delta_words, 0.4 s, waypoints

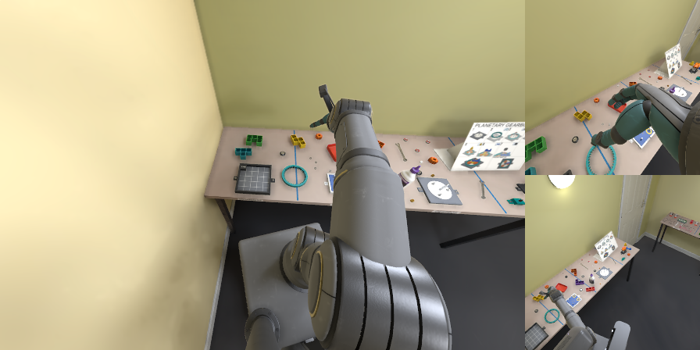R 193 370 458, -40 74 55, 88 14 44, 59, tips 13 2 105, 20 72 106, 5 76 105. Base. Camera 716, 0 82 57, 100 0 0

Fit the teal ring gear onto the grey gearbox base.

R right 5 down 103 away 26 tipnear 12 ccw 3 tipright 10 close 28t500515500i500487500m500487500
